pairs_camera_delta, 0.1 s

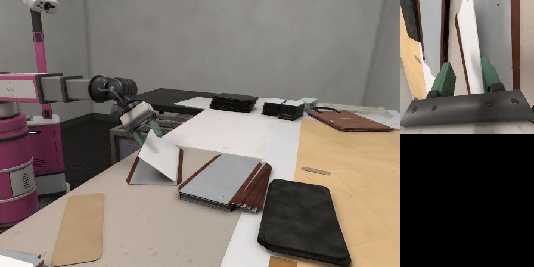R -151 15 907, 51 84 -18, -83 54 14, 47. Camera 377, 4 -95 -29

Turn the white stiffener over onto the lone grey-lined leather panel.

position x=-13 y=+25 z=+7 rotation rx=-0.1 ry=-0.9 rz=+2.9
